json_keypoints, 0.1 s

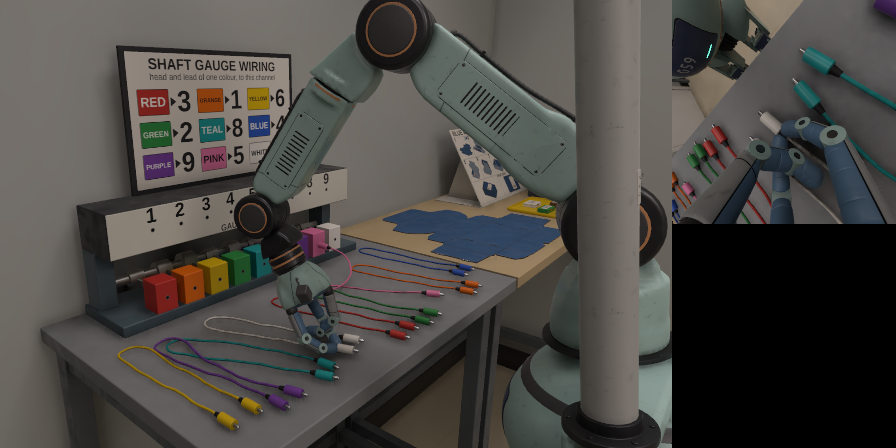R 326 138 864, -48 -17 -86, 81 29 -50, 15, tips 0 29 102, 9 0 142, -9 0 142. Base. Camera -174 737 1295, 62 -74 -27, -77 -64 1
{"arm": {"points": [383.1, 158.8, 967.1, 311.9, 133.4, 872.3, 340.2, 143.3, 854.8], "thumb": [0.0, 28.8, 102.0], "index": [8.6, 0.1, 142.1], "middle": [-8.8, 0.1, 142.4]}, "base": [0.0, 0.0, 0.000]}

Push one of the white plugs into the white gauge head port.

{"arm": {"points": [387.3, 158.4, 988.1, 322.1, 135.1, 889.6, 338.4, 140.8, 879.5], "thumb": [0.0, 28.7, 102.1], "index": [-5.0, -0.7, 134.9], "middle": [4.5, -0.7, 135.2]}}
